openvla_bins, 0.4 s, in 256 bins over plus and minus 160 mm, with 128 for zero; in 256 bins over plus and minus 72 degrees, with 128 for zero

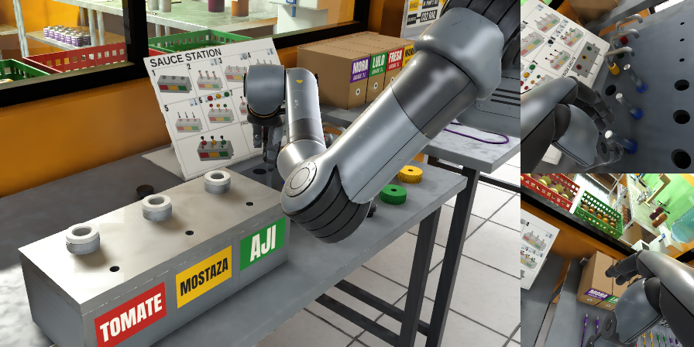R 346 -502 1257, -2 91 42, -49 -38 79, 96, tips 17 -13 122, 29 106 123, 6 107 125, -18 107 121. L 24 -30 1129, -2 90 43, -5 43 -90, 28, tips 17 -25 124, 26 -69 125, 6 -69 125, -13 -40 67. Base. Camera 543, 3 -90 -43

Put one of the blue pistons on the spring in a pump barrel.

128 128 128 128 128 128 255 128 128 128 128 128 128 128 128 128 128 128 128 128 131 129 128 128 128 49 128 123 128 127 133 128 128 132 128 128 128 128 128 128 128
